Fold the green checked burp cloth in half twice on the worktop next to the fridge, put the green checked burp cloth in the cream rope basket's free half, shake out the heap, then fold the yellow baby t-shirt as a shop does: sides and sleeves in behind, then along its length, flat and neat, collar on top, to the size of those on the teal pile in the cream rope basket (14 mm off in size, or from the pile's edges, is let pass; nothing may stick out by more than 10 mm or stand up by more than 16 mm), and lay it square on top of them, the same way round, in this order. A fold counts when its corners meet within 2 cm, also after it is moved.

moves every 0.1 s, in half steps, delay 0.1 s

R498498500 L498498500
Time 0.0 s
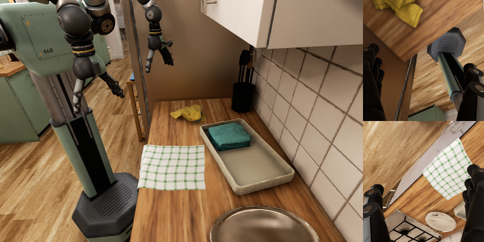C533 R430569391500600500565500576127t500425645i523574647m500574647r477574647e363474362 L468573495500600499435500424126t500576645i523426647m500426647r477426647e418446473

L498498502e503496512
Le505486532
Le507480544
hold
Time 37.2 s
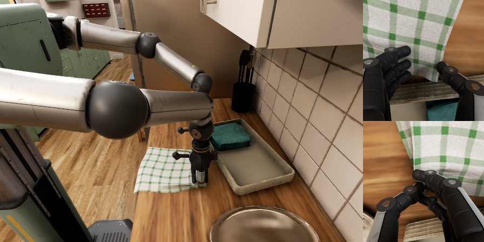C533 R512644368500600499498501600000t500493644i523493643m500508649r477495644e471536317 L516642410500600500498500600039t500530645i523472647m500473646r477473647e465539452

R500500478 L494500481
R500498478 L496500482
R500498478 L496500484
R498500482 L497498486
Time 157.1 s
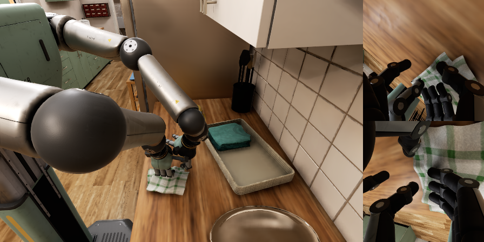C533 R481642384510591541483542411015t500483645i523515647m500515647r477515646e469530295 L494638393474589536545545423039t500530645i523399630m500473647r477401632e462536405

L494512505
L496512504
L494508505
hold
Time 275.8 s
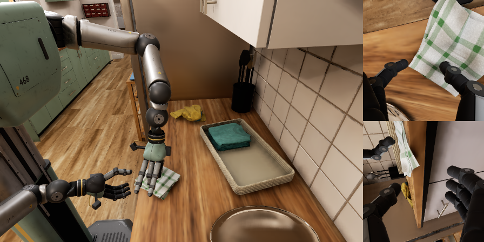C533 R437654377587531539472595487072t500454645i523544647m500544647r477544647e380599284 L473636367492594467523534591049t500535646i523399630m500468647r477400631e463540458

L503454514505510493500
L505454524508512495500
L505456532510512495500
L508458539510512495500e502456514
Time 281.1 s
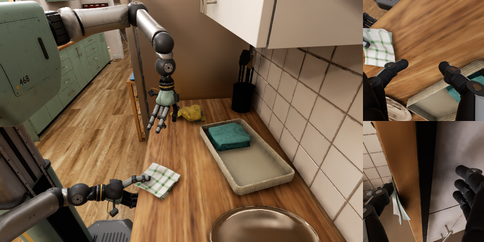C533 R455661372591531528471595491099t500441645i523557647m500557646r477557647e384602289 L484610421500599489556509583048t500534645i523399630m500468647r477399631e450514488

R498506500
R498506500
R498504500
R498504498
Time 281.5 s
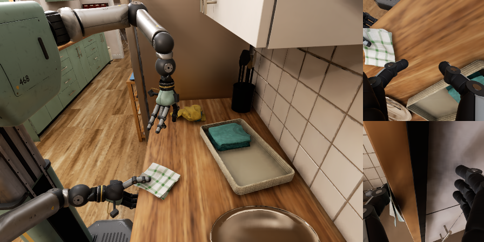C533 R455663372591531528471595491099t500441645i523557647m500557646r477557647e384602290 L484610421500599489556509583048t500534645i523399630m500468647r477399631e450514488

R498506498
R500506498
R500506498t500501500
R498498500t500502500
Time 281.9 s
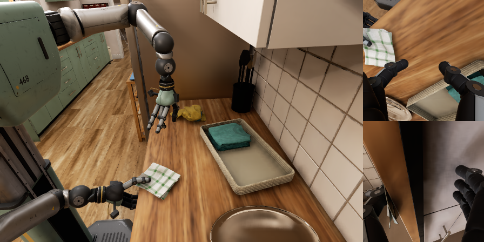C533 R455664372591530528471595491102t500438645i523557647m500557646r477557647e384602291 L484610421500599489556509583048t500534645i523399630m500468647r477399631e450514488

Rt500504500
hold
hold
Rt500504500
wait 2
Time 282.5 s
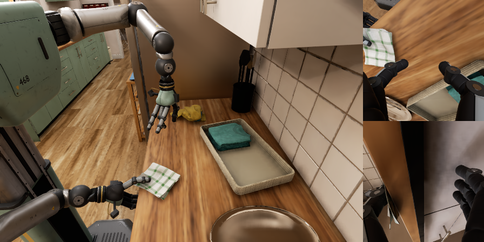C533 R455664372591531528471595491100t500440644i523557647m500557646r477557647e384602291 L484610421500599489556509583048t500534645i523399630m500468647r477399631e450514488

R500498498500500502500
R500498498498500504500t500504501
R502498498499500506500
R502496498497500508500
R502496498497500510500t500504501
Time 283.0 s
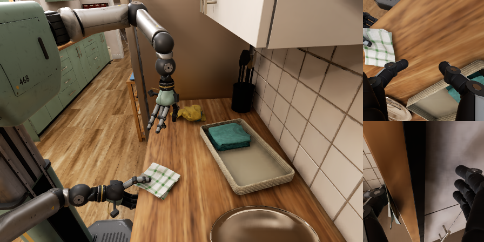C533 R455663372590533528468594491100t500440644i523557647m500557646r477557647e384602289 L484610421500599489556509583048t500534645i523399630m500468647r477399631e450514488

R502496498497500510500
R504498498497500510500
R504498498497500508500
R502498498497502506500
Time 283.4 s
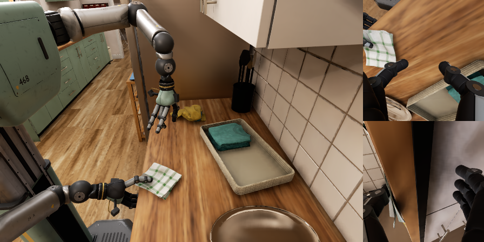C533 R456663372587540527461592488100t500441645i523557647m500557646r477557647e385601287 L484610421500599489556509583048t500534645i523399630m500468647r477399631e450514488

R502500498498502504500t500504501
R500500498
hold
hold
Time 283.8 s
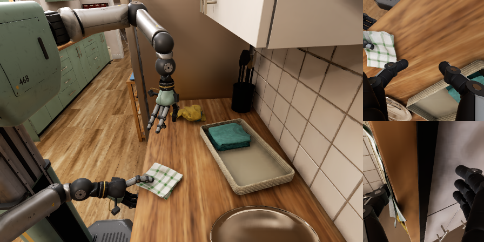C533 R456663371586543526459590488100t500441645i523557647m500557646r477557647e386601286 L484610421500599489556509583048t500534645i523399630m500468647r477399631e450514488

R500492498
R498484498
R498480500
R498480500t500499500
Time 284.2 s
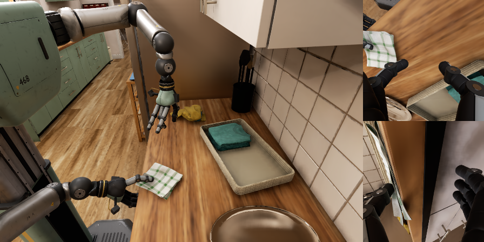C533 R456661371586543526458590487097t500443646i523557647m500557646r477557647e386600286 L484610421500599489556509583048t500534645i523399630m500468647r477399631e450514488

R498480498t500497499
R498482498
R498490500
Rt500499500
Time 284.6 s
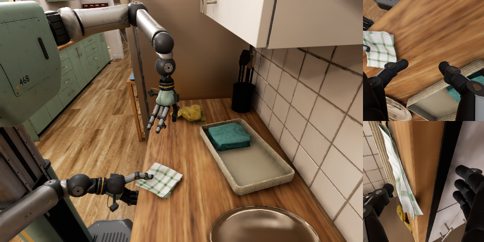C533 R456657371586544526458590488099t500442645i523557647m500557646r477557647e386600284 L484610421500599489556509583048t500534645i523399630m500468647r477399631e450514488

R498498500
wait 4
R500506500
R502514500
R504516500
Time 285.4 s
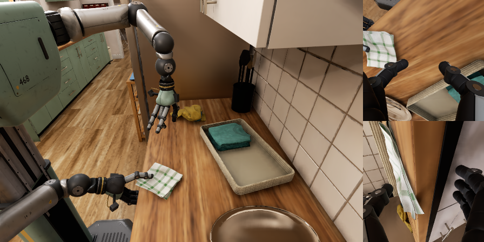C533 R456657371586544526458590487099t500441645i523557647m500557646r477557647e385600284 L484610421500599489556509583048t500534645i523399630m500468647r477399631e450514488

R502518500
R500514500
R498512498
R498508498
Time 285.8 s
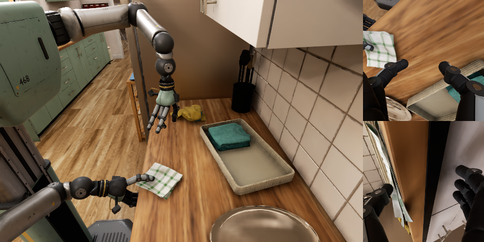C533 R457661371586543526458590488099t500441645i523557647m500557646r477557647e386600286 L484610421500599489556509583048t500534645i523399630m500468647r477399631e450514488

R498506498
hold
hold
hold
